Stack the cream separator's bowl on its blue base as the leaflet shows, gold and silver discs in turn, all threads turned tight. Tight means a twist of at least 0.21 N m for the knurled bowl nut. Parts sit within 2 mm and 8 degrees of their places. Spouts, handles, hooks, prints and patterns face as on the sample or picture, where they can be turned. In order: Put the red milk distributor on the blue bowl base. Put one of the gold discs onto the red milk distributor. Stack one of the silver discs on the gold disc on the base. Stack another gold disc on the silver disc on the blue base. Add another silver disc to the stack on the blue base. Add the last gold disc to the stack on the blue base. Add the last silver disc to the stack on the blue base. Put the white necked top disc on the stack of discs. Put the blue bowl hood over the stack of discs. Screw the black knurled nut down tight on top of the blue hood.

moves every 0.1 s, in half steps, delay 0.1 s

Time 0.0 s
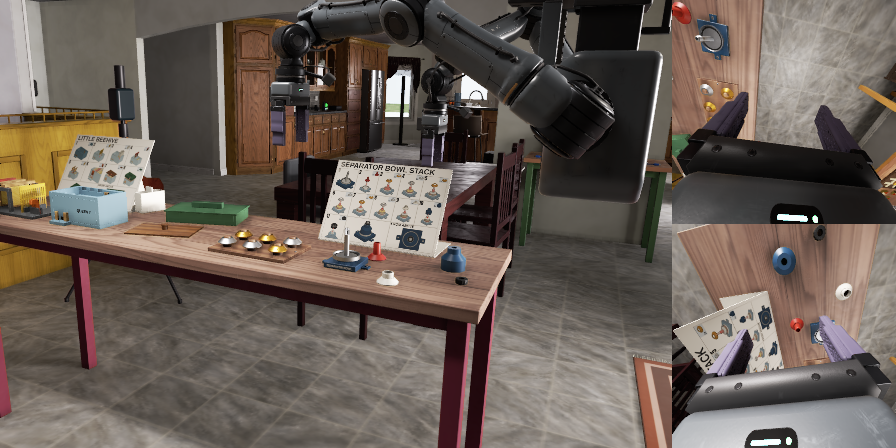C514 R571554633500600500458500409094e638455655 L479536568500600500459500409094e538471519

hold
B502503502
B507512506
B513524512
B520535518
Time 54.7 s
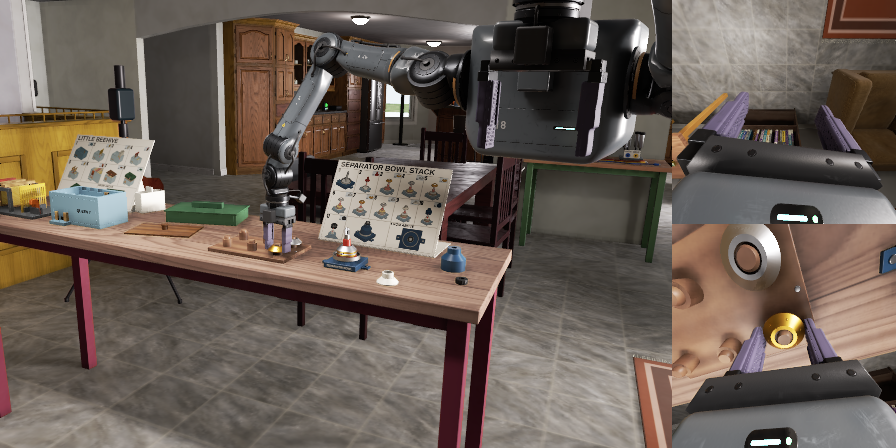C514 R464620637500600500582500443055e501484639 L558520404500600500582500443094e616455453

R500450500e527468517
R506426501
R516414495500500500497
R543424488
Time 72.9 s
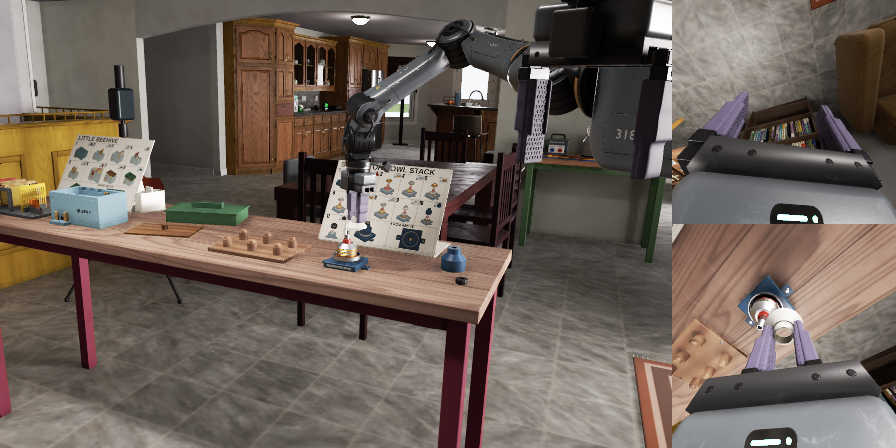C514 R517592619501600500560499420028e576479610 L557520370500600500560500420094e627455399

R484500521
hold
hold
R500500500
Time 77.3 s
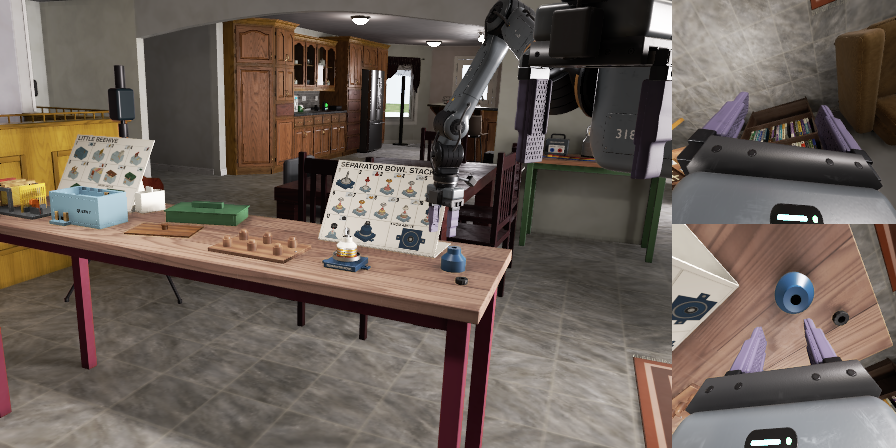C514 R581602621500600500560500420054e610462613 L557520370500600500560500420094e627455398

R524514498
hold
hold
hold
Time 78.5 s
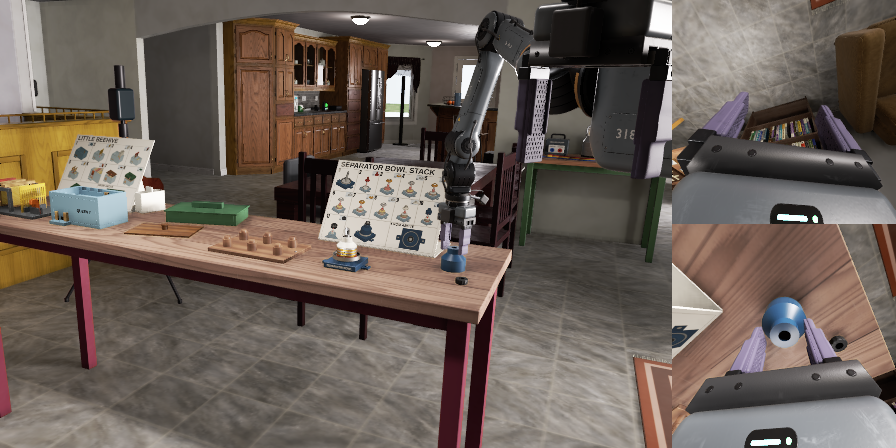C514 R588613621500600500560500420051e605470616 L557520370500600500560500420094e627455398

R500500500500500500496
R500500500500500500496
R500500500500500500496
R500500500500500500496
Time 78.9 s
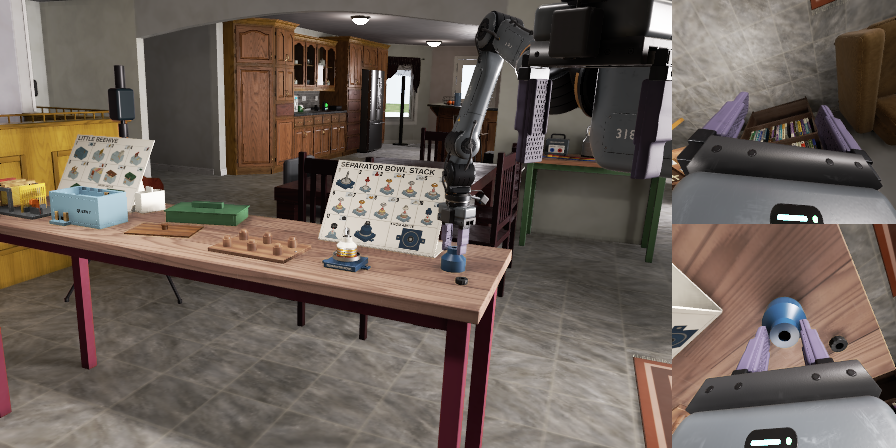C514 R588614621500600500560500420043e605470616 L557520370500600500560500420094e627455398

R500500500500500500496
R500500500500500500496
R500500500500500500496
R500496500
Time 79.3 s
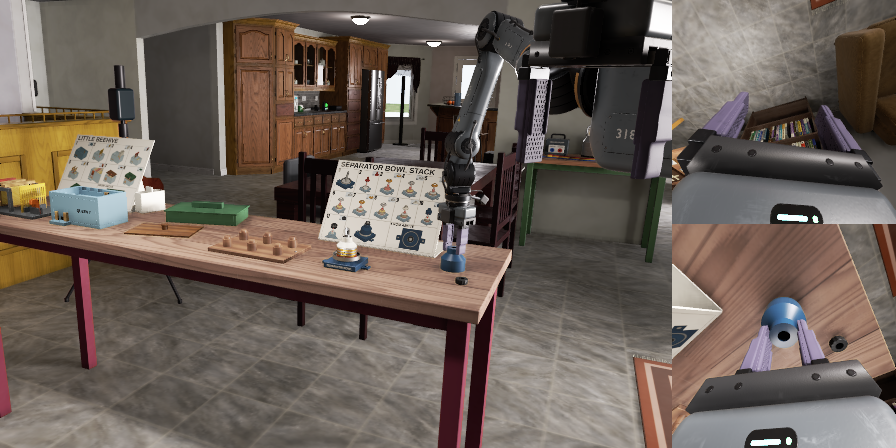C514 R588614621500600500560500420037e605470616 L557520370500600500560500420094e627455398

R500476500500500500496
R498454500
R484438503
R464432501
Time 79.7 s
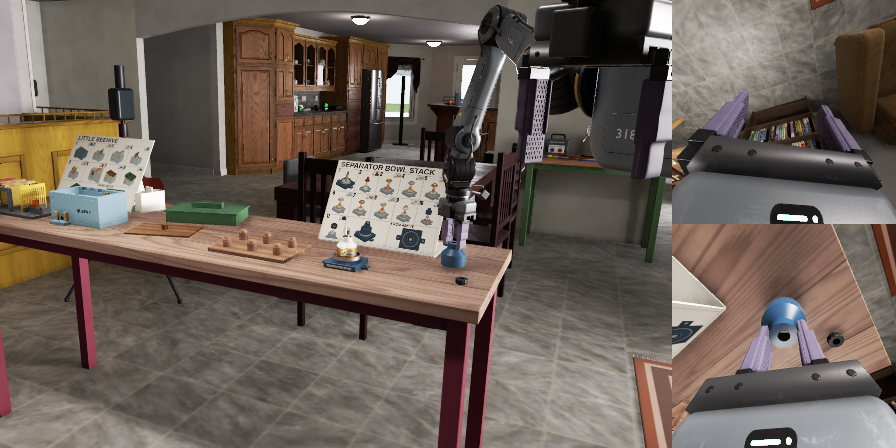C514 R588608621500600500560500420037e607466615 L557520370500600500560500420094e627455398

R438442502
R417456504
R405462505
R403462505
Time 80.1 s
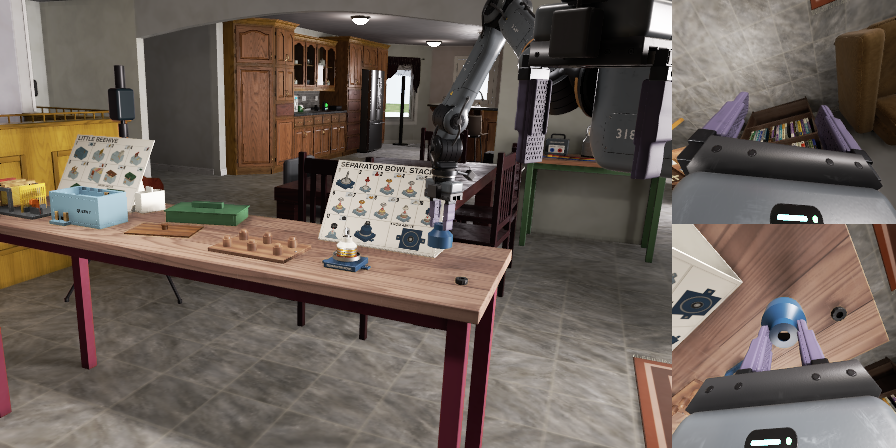C514 R573595621500600500560500420037e604457610 L557520370500600500560500420094e627455398

R401462505
R401462503
R399466505
R397474505
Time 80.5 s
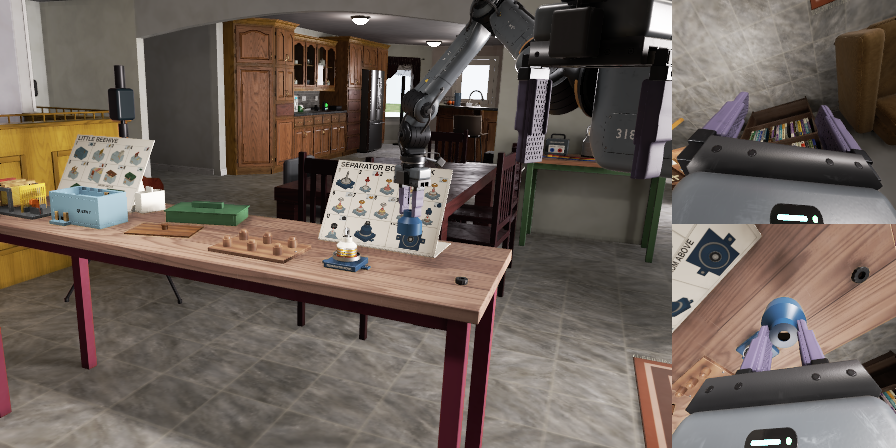C514 R554587622500600500560500420037e598457609 L557520370500600500560500420094e627455398

R397484505
R397494505
R399500505
R405502503
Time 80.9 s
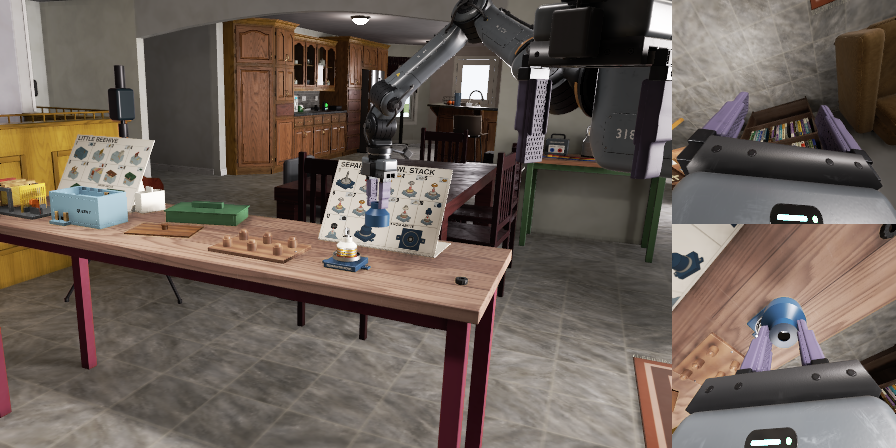C514 R531583623500600500560499420037e586462608 L557520370500600500560500420094e627455398

R425500503
R450500501
R474500502
hold
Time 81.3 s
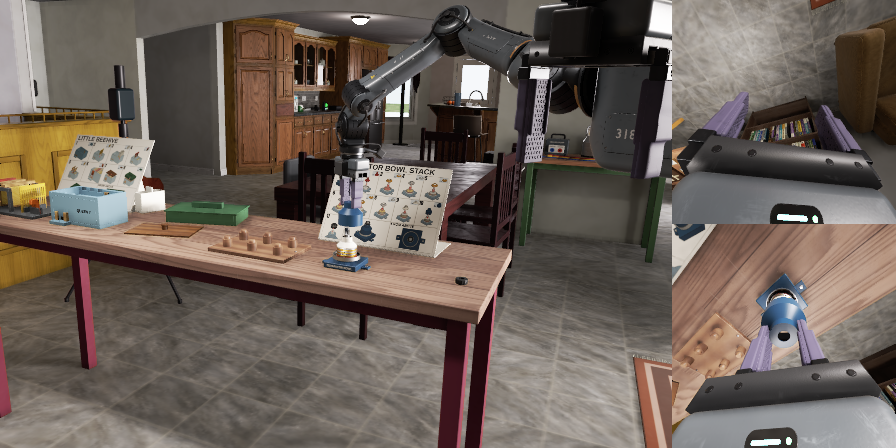C514 R514583623500600500560500420037e575470607 L557520370500600500560500420094e627455398

hold
hold
R500518500
R500540500
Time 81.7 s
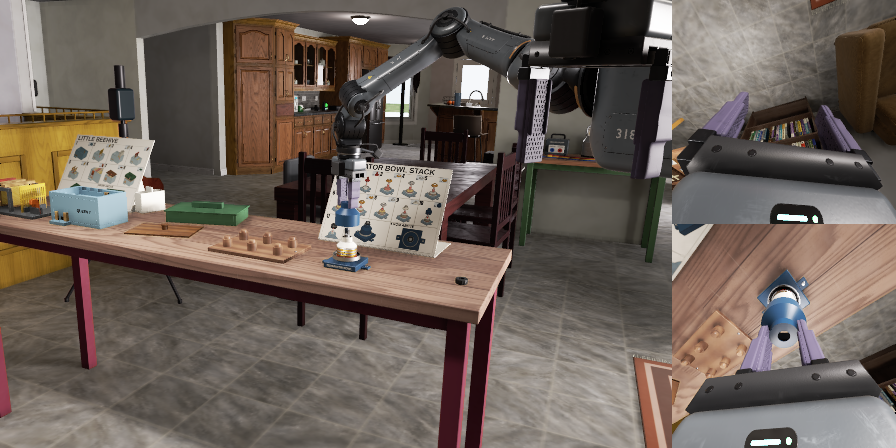C514 R513585623500600500560500420037e574472607 L557520370500600500560500420094e627455398

R502558498
R502562502
R500556500
R500546500
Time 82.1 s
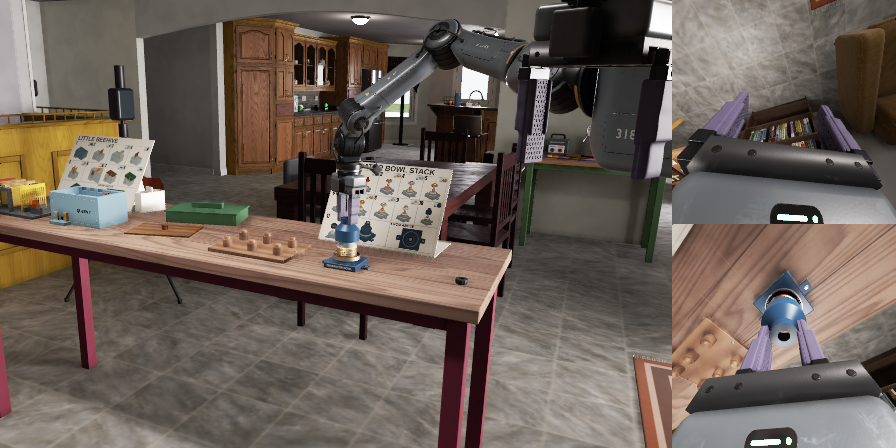C514 R514596623500600500560500420037e571477607 L557520370500600500560500420094e627455398

R500538500
R500530500
R498524500
R500520502500500500510
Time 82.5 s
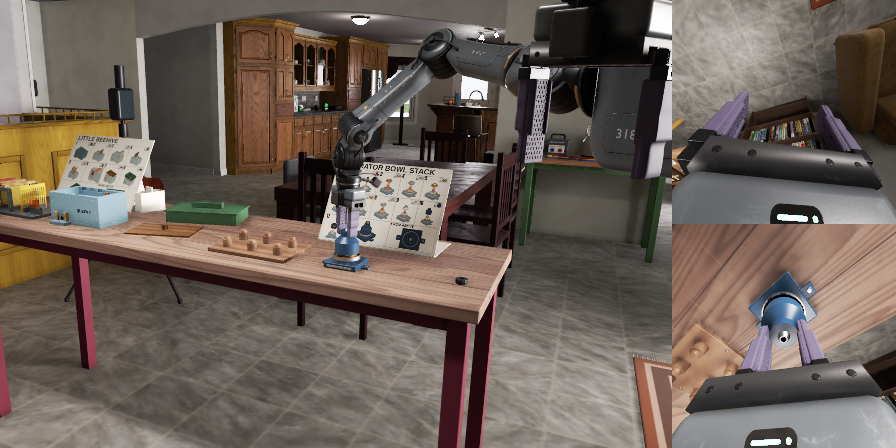C514 R513605623500600500560500420037e568484607 L557520370500600500560500420094e627455398

R502512500
R500504500
hold
hold
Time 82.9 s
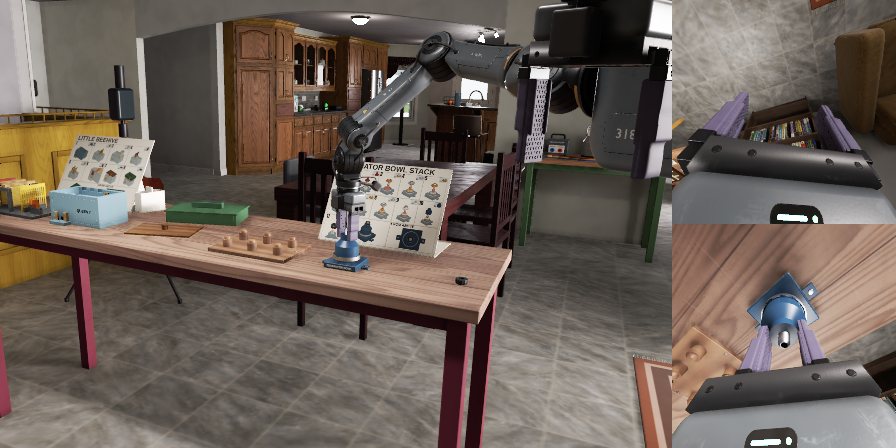C514 R513607623500600500560500420047e567485607 L557520370500600500560500420094e627455398

hold
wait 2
R500474500500490500500
R500450500500476500500
R506440499500456500500
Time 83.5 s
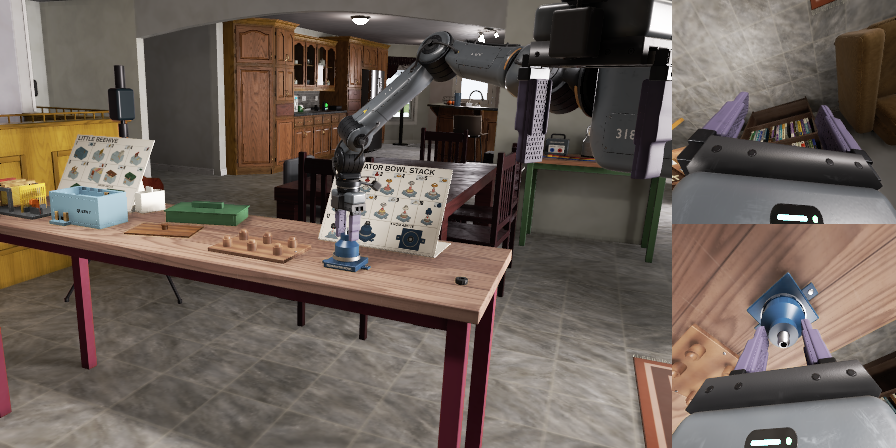C514 R513605623500600500563500422047e568484607 L557520370500600500560500420094e627455398

R519448492500438500500
R540470484500430500500
R559494473500428500500
R580510463500430500500
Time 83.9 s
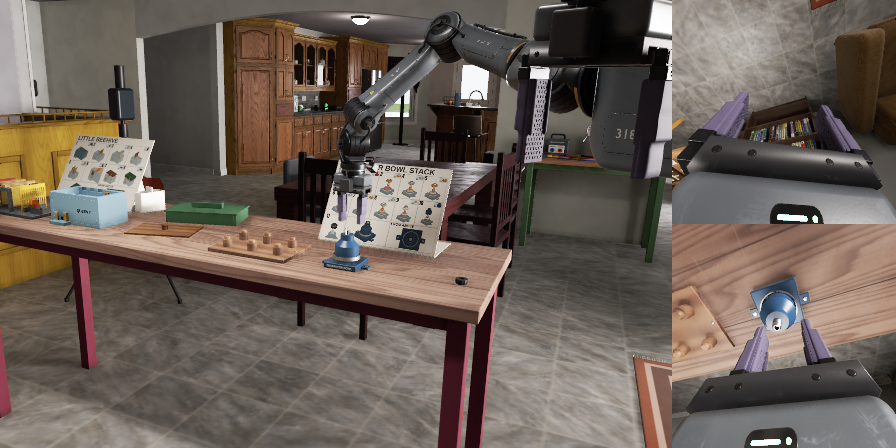C514 R519594621500600500592500461047e573470606 L557520370500600500560500420094e627455398

R596514459500430500500
R603516455500430500500e527462494
R603516455498430500500
R601516455498428500500
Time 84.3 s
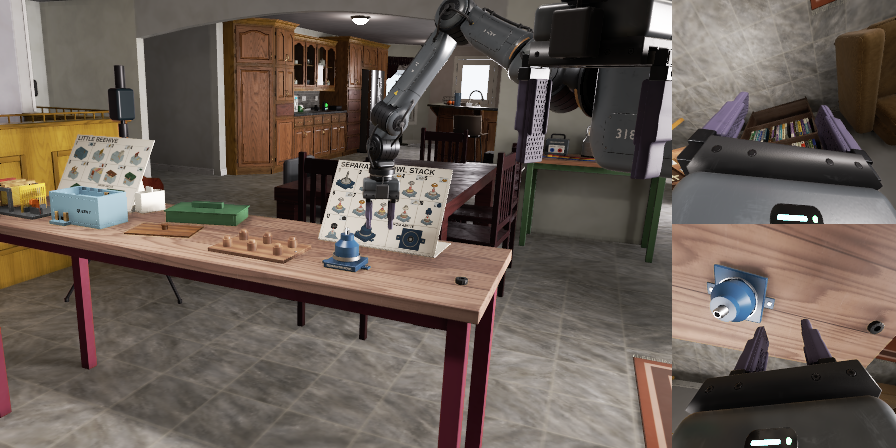C514 R538597613500600501600500507047e578462604 L557520370500600500560500420094e627455398

R601516455500428498500
R603516455500430498500
R603518455500430500500
R600520457500430500500
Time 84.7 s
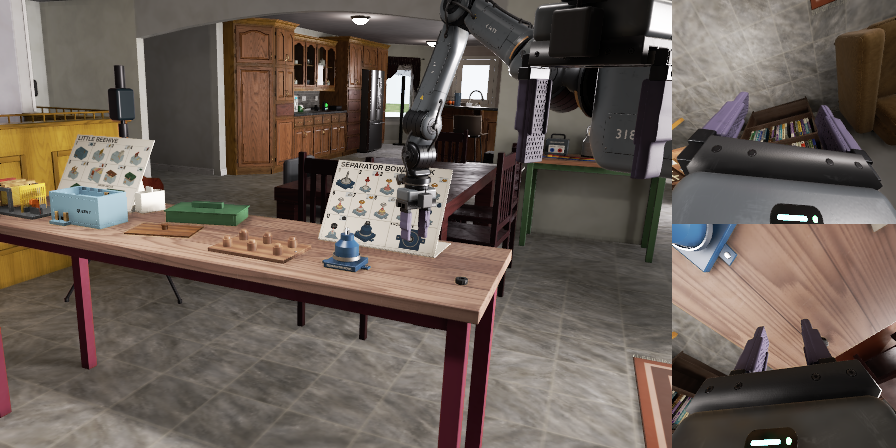C514 R560600603500600500582500558047e579457602 L557520370500600500560500420094e627455399

R596526457498428500500
R584544464498428500500
R567560470500432500500
R544560480500448500500
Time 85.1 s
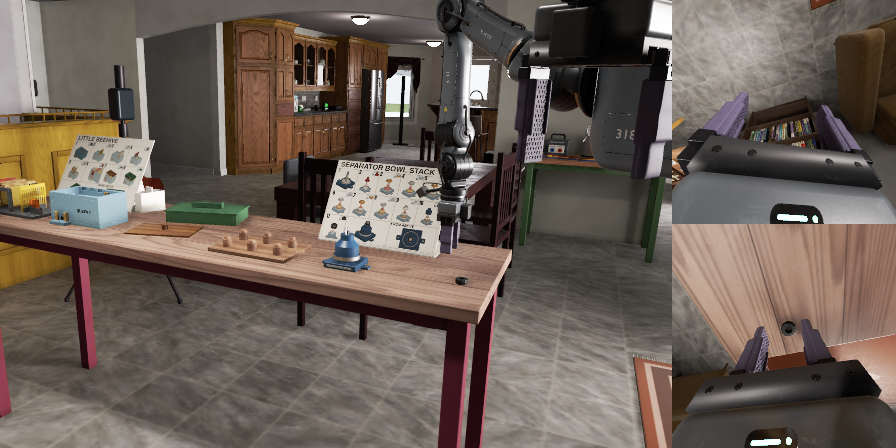C514 R583609594500600500534500594047e574466604 L557520370500600500560500420094e627455399

R525548490500468500500
R510526497500484500500
R504508498
hold
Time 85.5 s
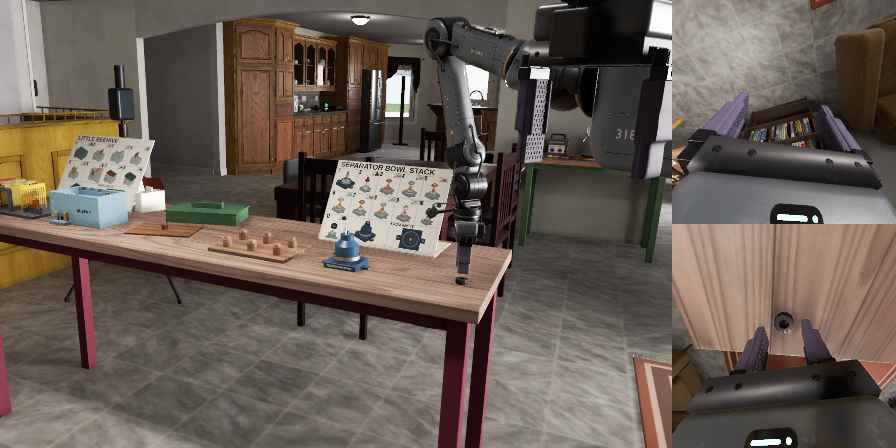C514 R588617591500600500513500599047e571474606 L557520370500600500560500420094e627455399

hold
R498518500
R498536500
R500538498
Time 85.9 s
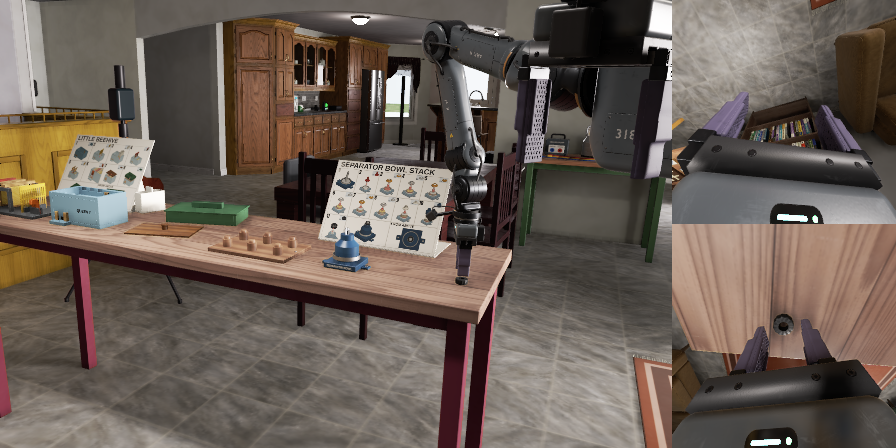C514 R588621591500600500513500599047e569479606 L557520370500600500560500420094e627455399

R500528500500500500492
R500516500
R500506500
hold
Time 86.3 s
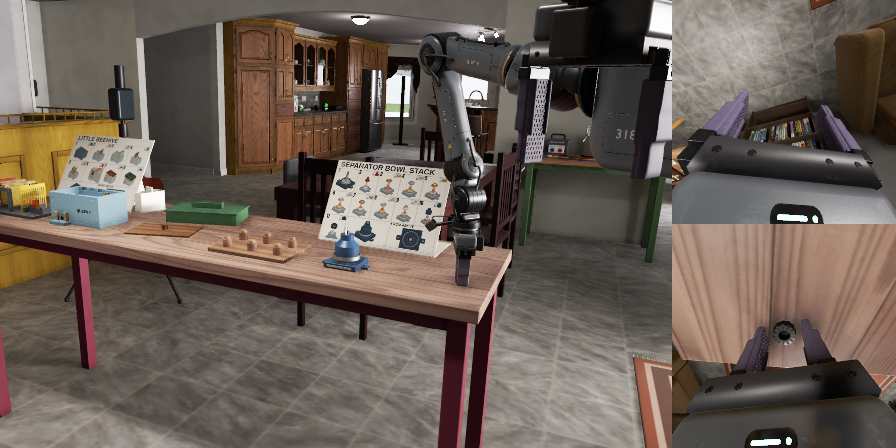C514 R588625591500600500513500599047e568483607 L557520370500600500560500420094e627455399

hold
R502500500500500500492
hold
R500500500500500500492
